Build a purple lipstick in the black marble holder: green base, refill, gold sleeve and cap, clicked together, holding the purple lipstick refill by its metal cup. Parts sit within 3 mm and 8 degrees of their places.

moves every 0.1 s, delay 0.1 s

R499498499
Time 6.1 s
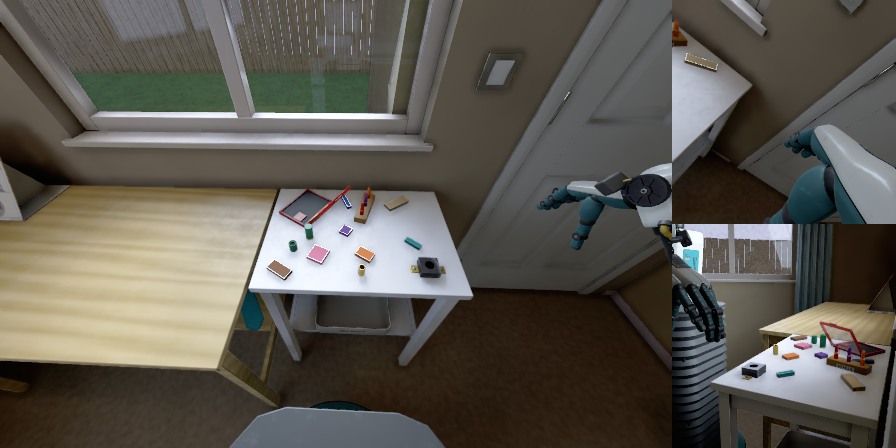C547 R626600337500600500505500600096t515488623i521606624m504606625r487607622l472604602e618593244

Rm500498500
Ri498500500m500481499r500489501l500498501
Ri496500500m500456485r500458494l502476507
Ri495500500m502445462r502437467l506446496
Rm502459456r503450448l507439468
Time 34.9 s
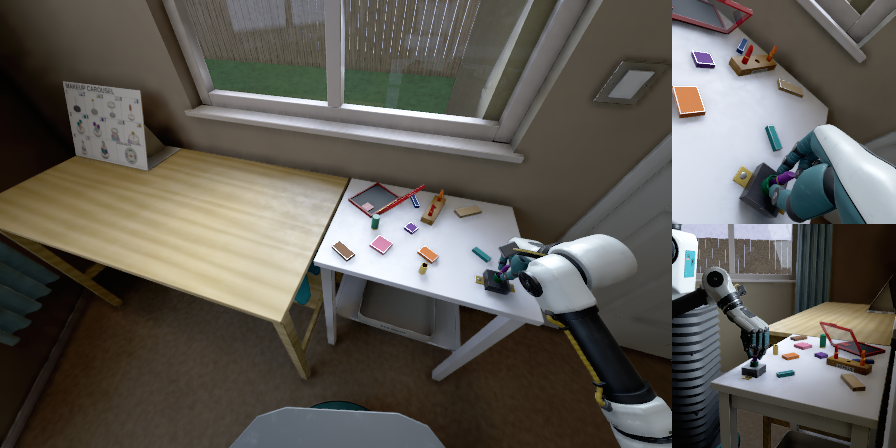C547 R606631326500600500526500597003t516534623i516559624m506544574r490541565l478539559e608613228

Rm500500497r500500497l501500497
R499498499t500503500i500498500m500500497r500500497
R501498498m500500497l500500498
R501500498m500500497r500501498l500501498
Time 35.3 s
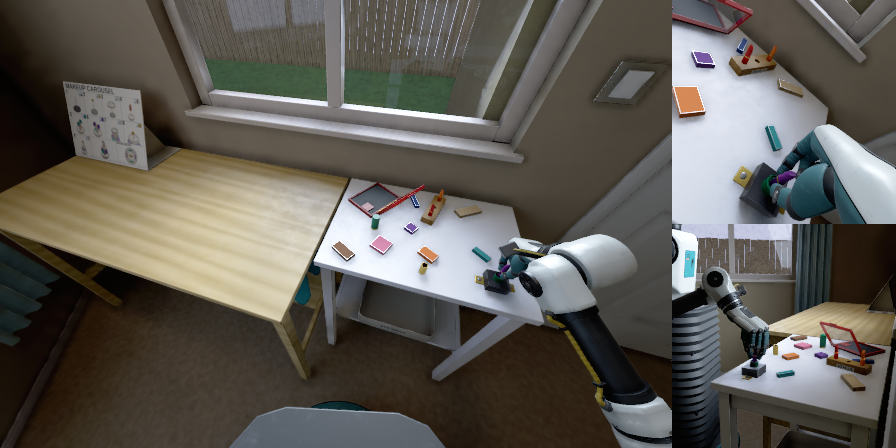C547 R606631326500600500526500597002t515535624i516559625m506544570r490541561l479539556e608613228

R501502498i500497499
R500502498
R499501499t500505499i501496499m500500499r499501499
Rt500506498i501495499m500500498r499501498l500500499
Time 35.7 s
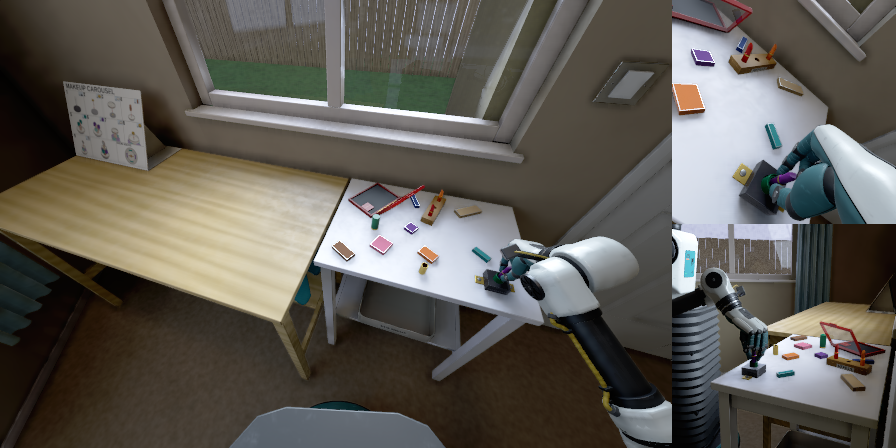C547 R606632325500600500526500597002t516534624i516559624m506544567r490541560l479540554e610612226

Rt500507498i501494499m500500497l500501498
Rt500509497i501494498r500501498
Rt500506498i500495498l500500499
R500499500t500502500i500499500m500500501r500500501l500499501
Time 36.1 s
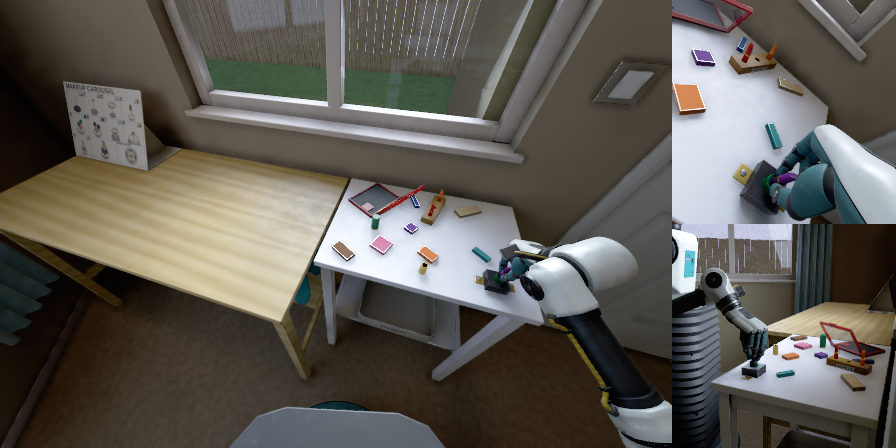C547 R606632326500600500526500597001t515535624i516558625m506544565r490543558l478541552e609612227

R500498500t500498500i500501500
R499497500t500496500i500504500
R499497500t500494500i500506500m500500501
Rt500493500i499507500m500500502r500500502l500500502
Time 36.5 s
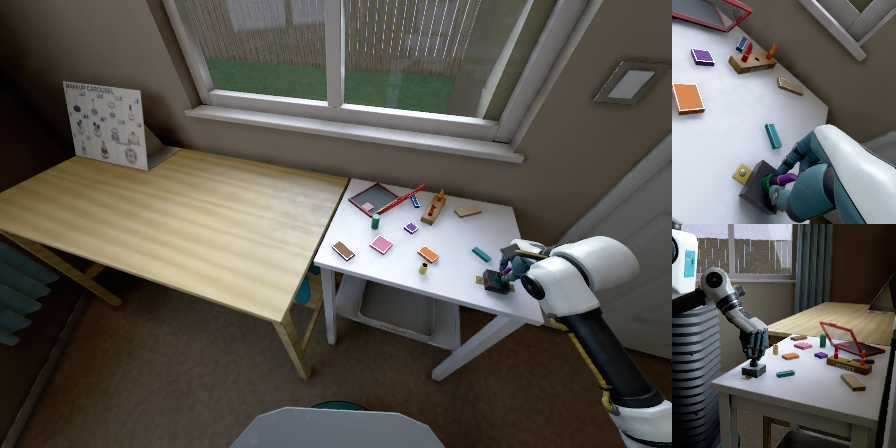C547 R606632325500600500526500597006t515532624i516560625m506544566r490542559l478540553e609612226

R499496500t500495500r500500503l500500503
Rm500498505r500498505l500500503
Ri500502501
Ri500501501m500499504r500498503l501500502
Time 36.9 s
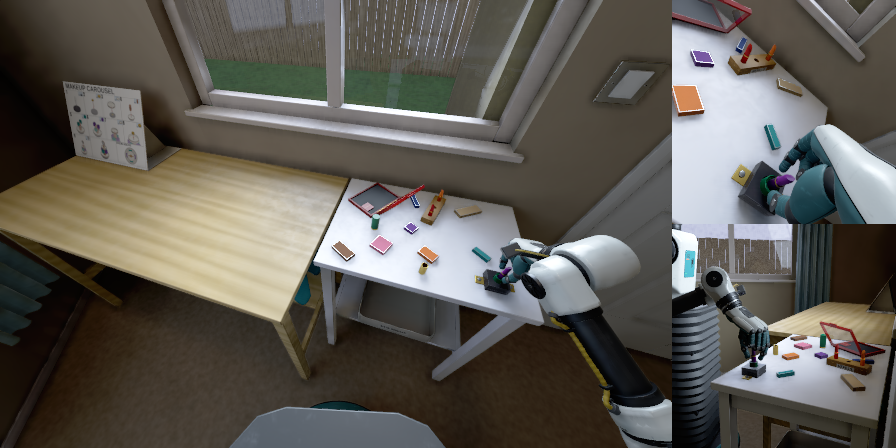C547 R606631326500600500526500597014t515526624i515567625m506543570r490541563l478540557e609611227

Rr500500502
Rt500499501i500501500m500500502
R499493499500499500500m500501502l500499501
R498484499500498500500t500499500
R493473500500497500500
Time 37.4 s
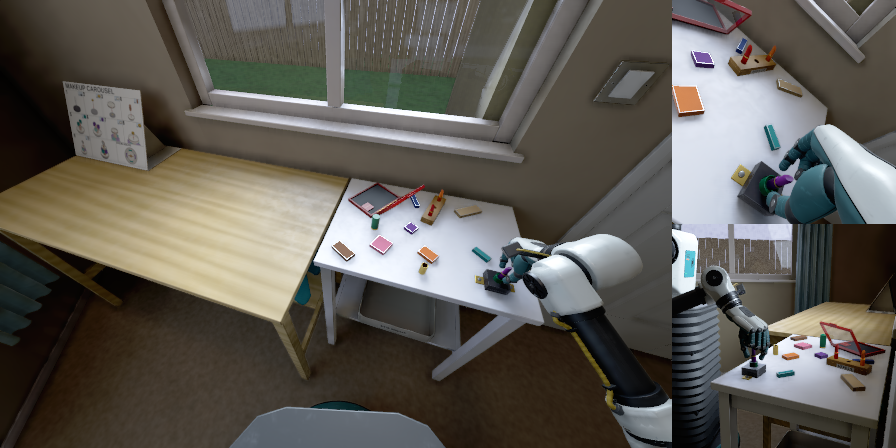C547 R606630325500600500525500597016t515525625i516569626m506543573r490540566l478540559e610611227

R485467502500496500500l501500501
R474472505500496500500
R464483508500496500500
R457493509500495500500
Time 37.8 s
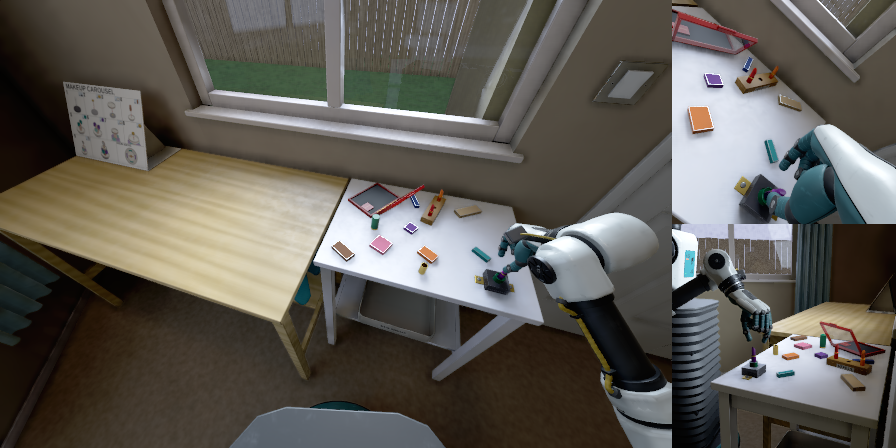C547 R599619327500600500520500598017t515525624i516569626m506543574r490540566l479539559e609611233

R452497509500495500500
R450498509499495500500
R447502509499495500500
R444507510500495499500
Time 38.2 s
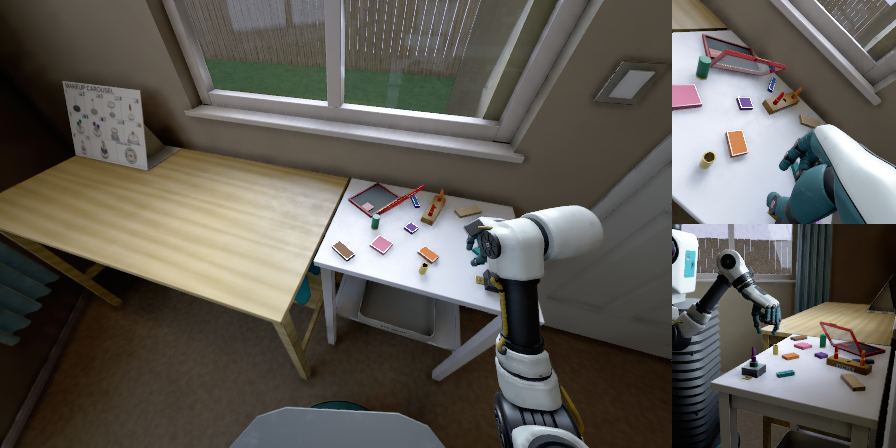C547 R581618331499600500513500599017t515525624i516569626m506543574r490540566l479539560e579627251

R449516509500495499500
R460524507500495500500
R476526503500496500500
R489521501500497500500
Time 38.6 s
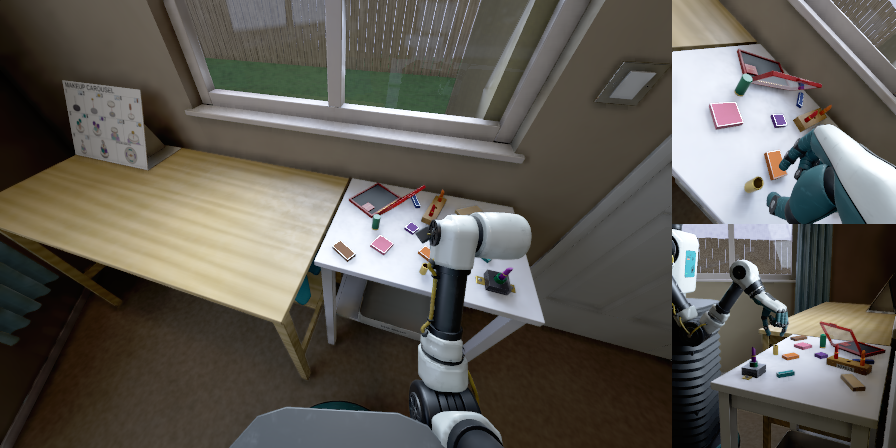C547 R563626334500600500507500600017t515525624i516569626m506543574r490540566l479539560e547631257

R496512500
R499505499
hold
hold
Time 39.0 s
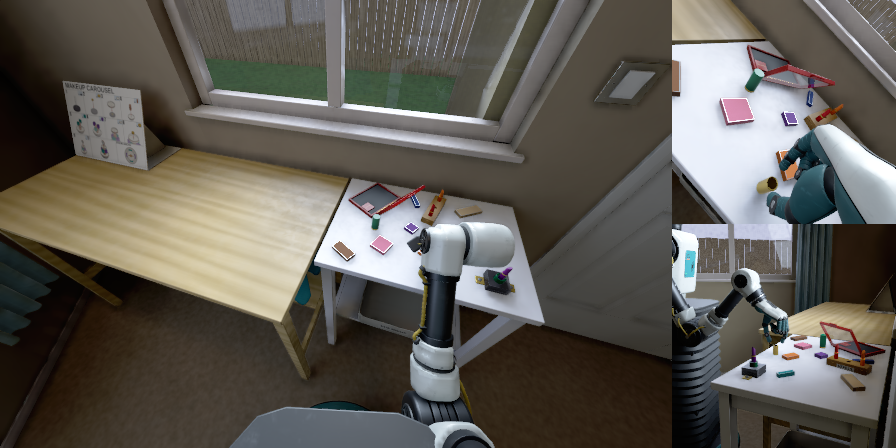C547 R562631335500600500505500600017t515525624i516569626m506543574r490540566l479539560e543633253

hold
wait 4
R499502499i500499500
R500507500t500505499i500494499l500500499
R500511500t500502500i500498500l500499500
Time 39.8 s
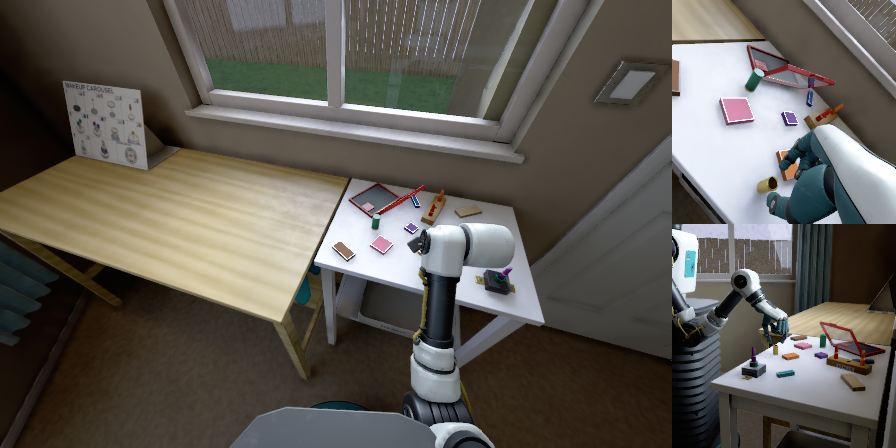C547 R562632335500600500505500600016t515525624i516569626m506543574r490540566l479539560e544633253

R500512499t500504499i500495499
R499510499t500498500i500501500
R499507499t500503500i500496499m500500499l500500499
R498504500t500502501i500497501m500500501l500501500
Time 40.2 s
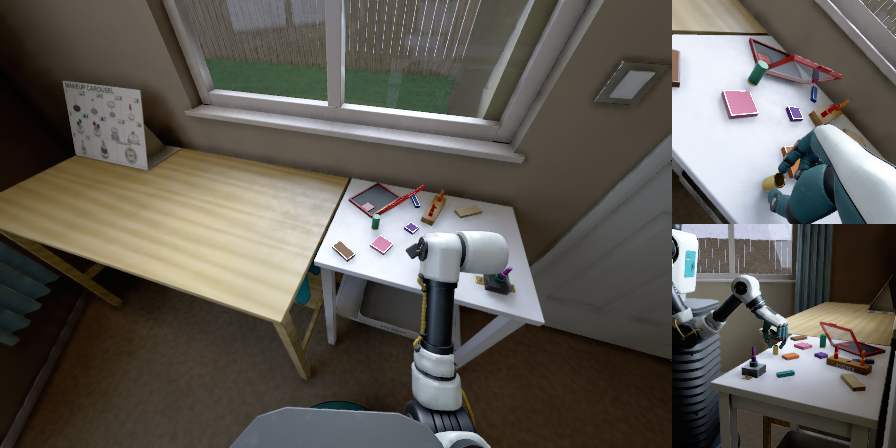C547 R562637335500600500505500600012t515527624i516565625m506543574r490540566l479539559e544634250

R499502499i500497501m500500501
Rt500503500i500497500l500500501
R499499499t499504500i500494500
Rt499504500
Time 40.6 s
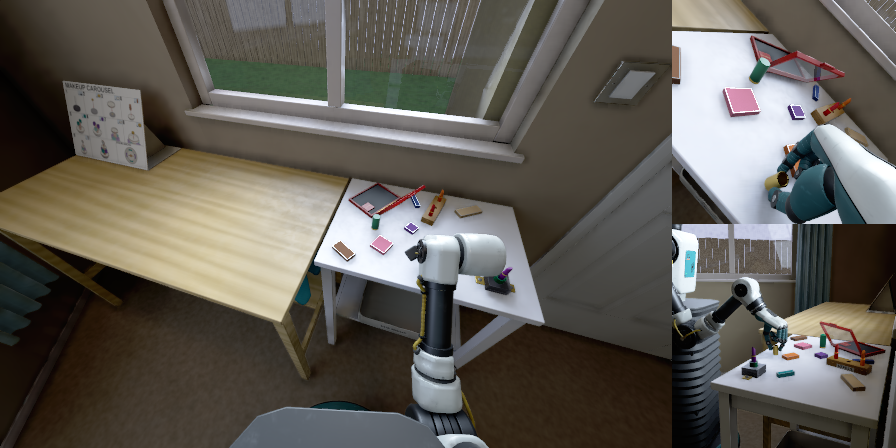C547 R562638335500600500505500600007t515530624i516561626m506543575r490540566l478539560e544634249

Rt500502499i500497499
Rt501508498i501493497m500500498r500500498l501500498
Rt502514496i502488495m500500497r500500497
Rt502514495i502487495m500500497l501501497
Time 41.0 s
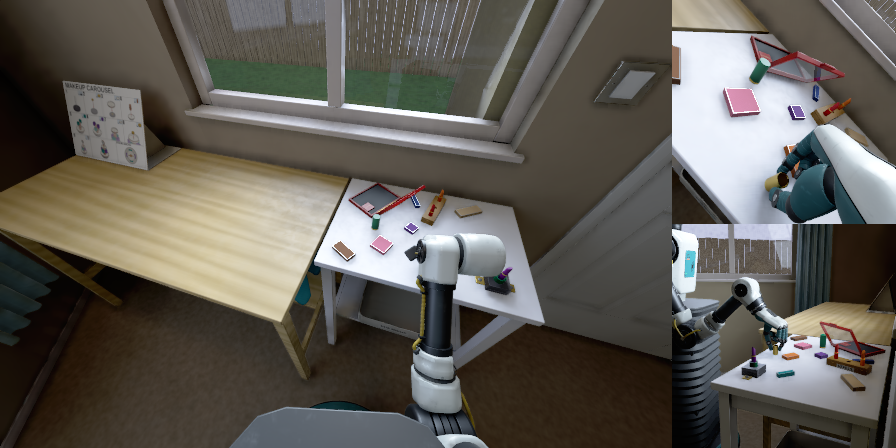C547 R562638335500600500505500600005t515531624i516559625m506544574r490540565l479539559e544634249

Rt502515495i502486495m500500497r500500497
Rm500500497r500500497l501500497
R499493499500501500500t502518495i503483494m500500497l500500498
R499485500500502500500m500500497r500500497l500500498
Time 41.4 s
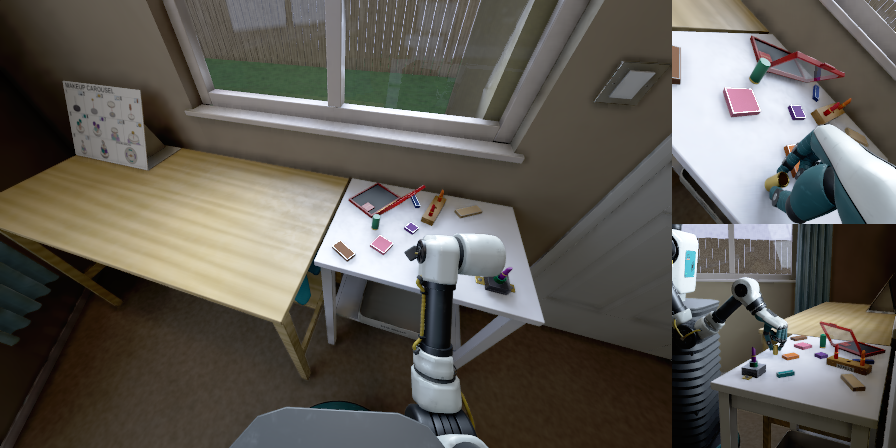C547 R562638335500600500505500600004t515532624i516559625m507544570r490540561l479540556e544634249

R500473500500504500500t503518494i503482493m500500497l500500498
R502462500500506500500m500500497r500501497l500501498
R508453501500508500500m500500497l500501498
R516449503500508499500
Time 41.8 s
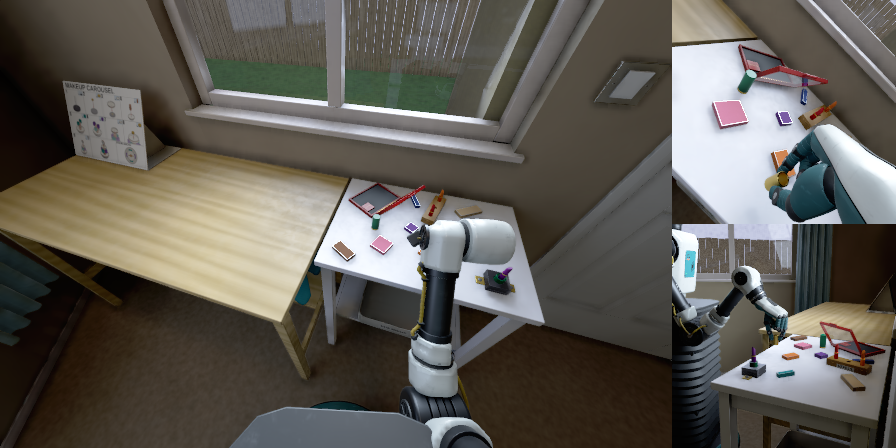C547 R563627335499600500511500599004t515533624i516559625m507544566r490541558l478540553e543632255

R528457504500509499500t502518494m500500497r500501499l500501498
R540471506500509500500
R549485504500509500500
R554493498500509500500m500501499r499501499
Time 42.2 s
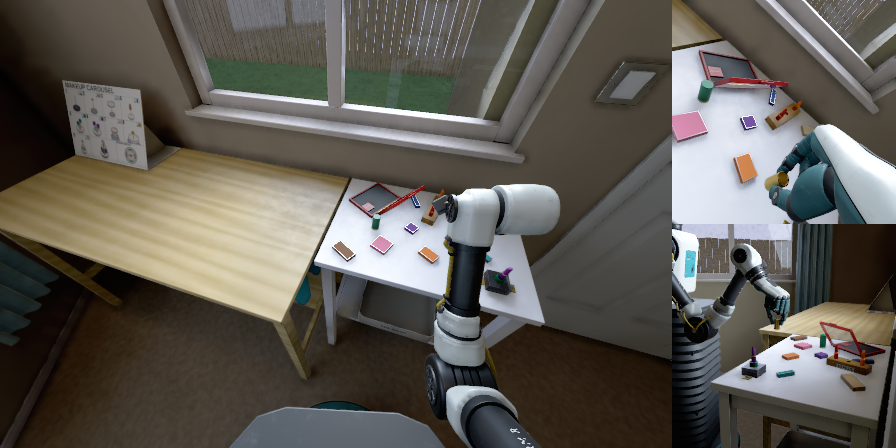C547 R576612337500600500523500597004t515533624i516559625m507544563r490542557l478541551e555626266

R552497489500509500500
R550499479500509500500
R544500474501508500500
R537503474501507500500
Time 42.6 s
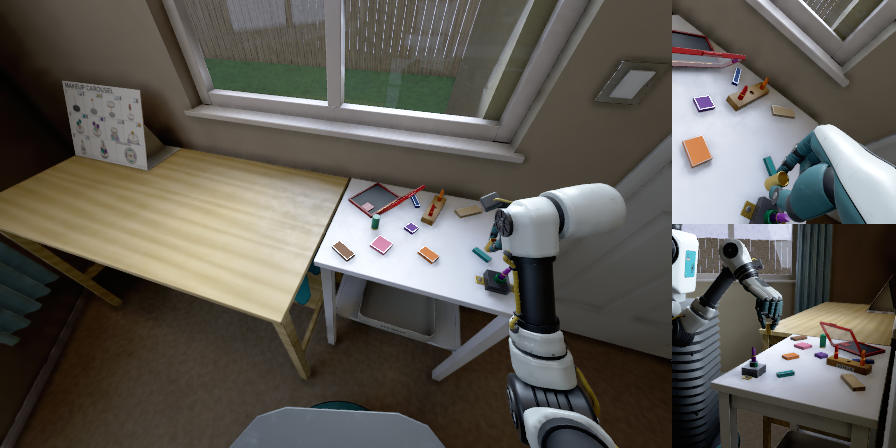C547 R597612332500600499535500593005t515533624i516559625m507545562r490543556l478541551e584621256

R526506479500506500500
R514509488500504500500
R505508495500503500500
hold
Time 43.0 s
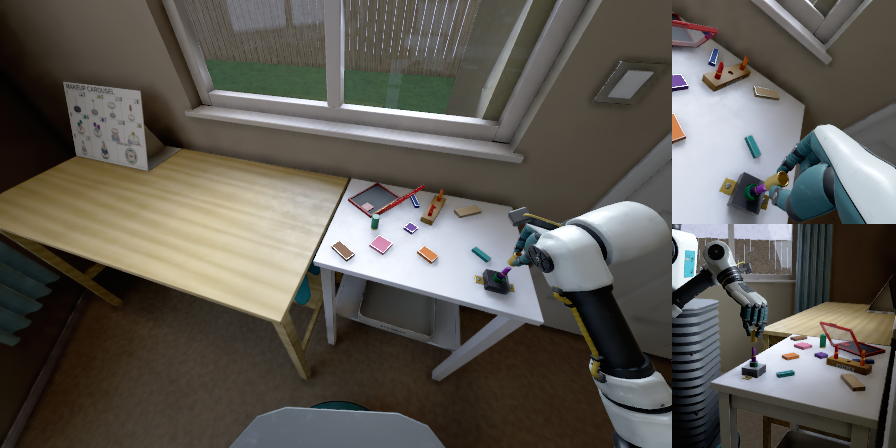C547 R606615325500600500542500591005t515533624i516559625m507545562r490543556l478541551e607612238

hold
hold
hold
R499500498502500499500
R499501498503500499500
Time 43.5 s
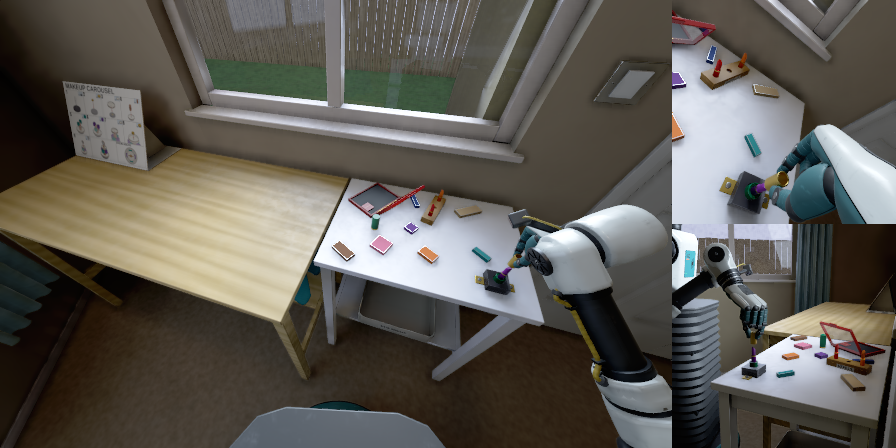C547 R606616325500600500543500590005t515533624i516559625m507545562r490543556l478541551e607612236

R499503498503500499500
R499504499
R499504500
R499504500
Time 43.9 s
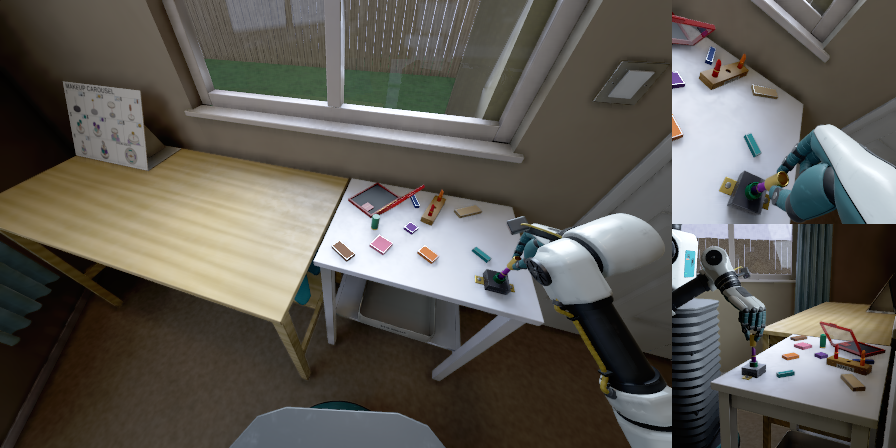C547 R606618325501600503543497590005t515533624i516559625m507545562r490543556l478541551e609611232

R499504500
R499505499
R498505499
R498505500
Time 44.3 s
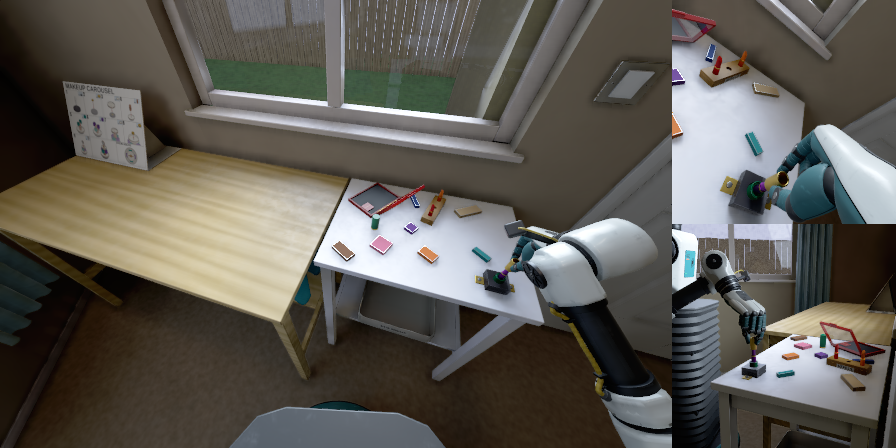C547 R606620325501600503543497590005t515533624i516559625m507545562r490543556l478541551e608612231

R499504500
R499504500
R499504499
R498504499
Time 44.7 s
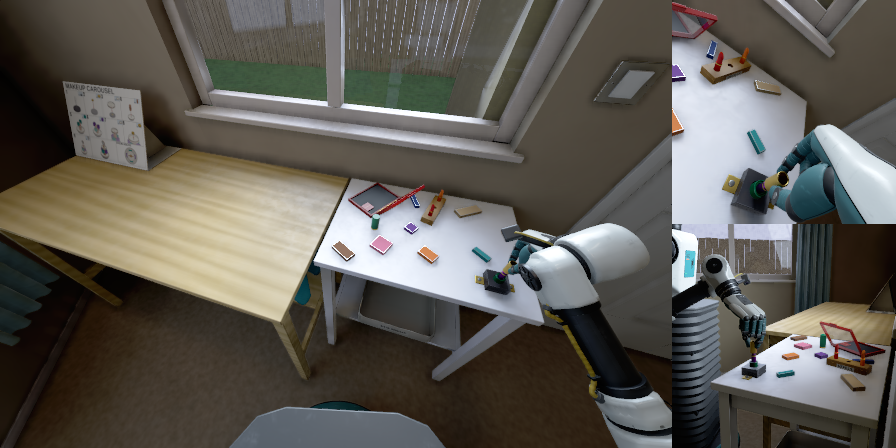C547 R606623325501600503543497590005t515533624i516559625m507545562r490543556l478541551e607614231

R499504499
R499504500
R499505500
R498505500
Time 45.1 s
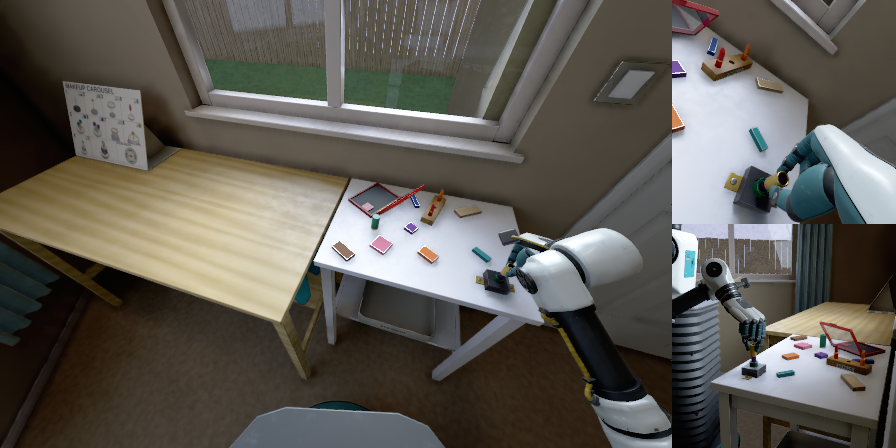C547 R606625325501600503543497590005t515533624i516559625m507545562r490543556l478541551e606615230

R499505499
R499504499
R499504499
R499504499
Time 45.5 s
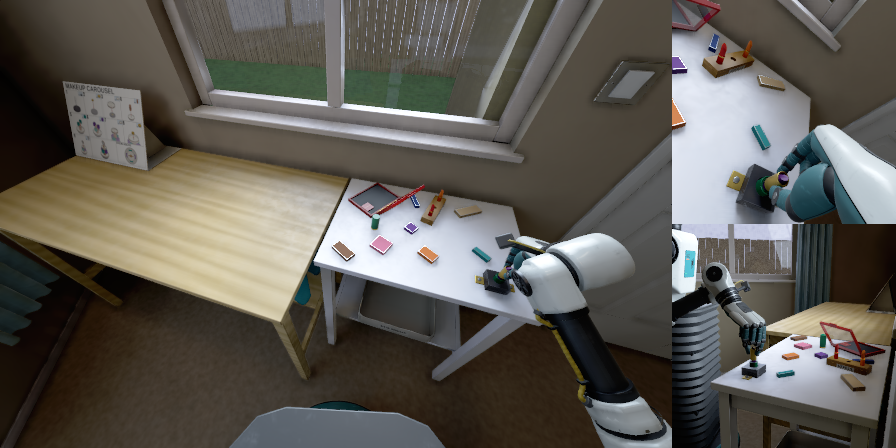C547 R606628325501600503543497590005t515533624i516559625m507545562r490543556l478541551e605616229

R499504500
R499504500
R498504499
R499504499
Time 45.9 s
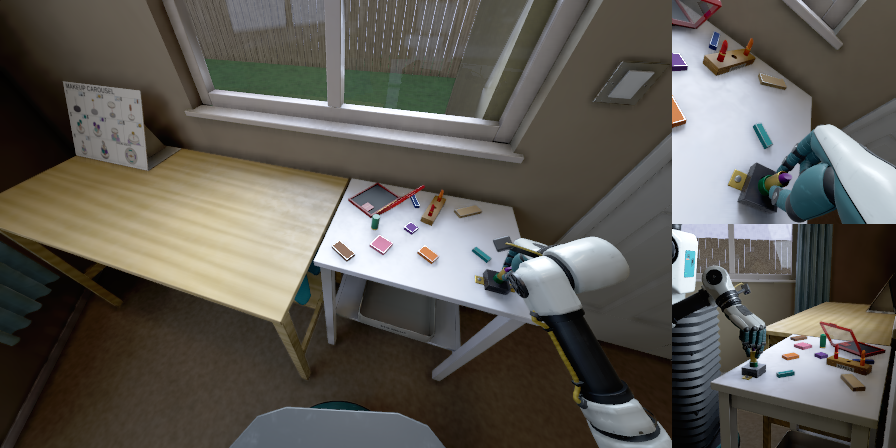C547 R606630325501600503543496590005t515533624i516559625m507545562r490543556l478541551e604617229

R499498500
hold
hold
R499499499
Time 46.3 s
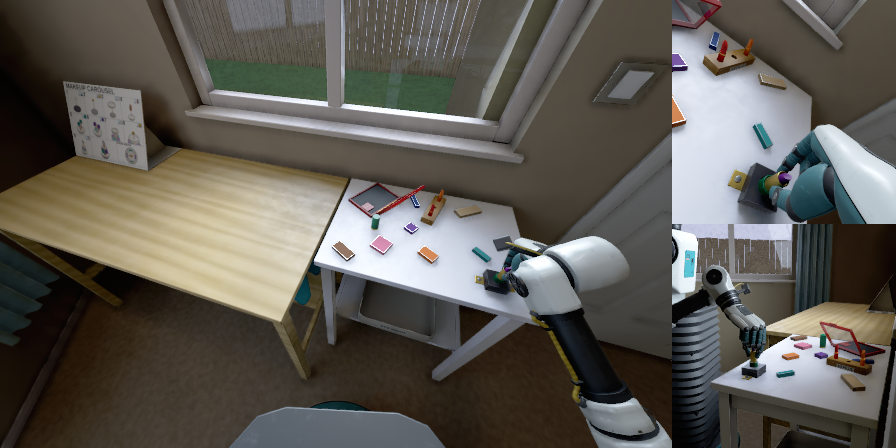C547 R606630325501600503543497590005t515533624i516559625m507545562r490543556l478541551e604617229

hold
hold
R499500499t503524491i505476490
R499502498t503528489i505472487
